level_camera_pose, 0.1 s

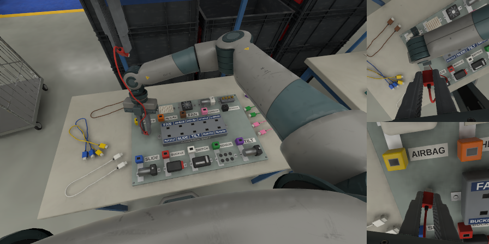R -173 608 339, 0 95 -31, 100 -3 -9, 19. L -163 223 382, 0 100 -1, 98 -1 -19, 19. Base. Head -11 57. Camera 644, 0 84 54, 100 0 0
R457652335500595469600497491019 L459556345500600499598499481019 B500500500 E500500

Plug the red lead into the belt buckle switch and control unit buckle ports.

R457649335500595469600497491000 L459557343500600498598500482000
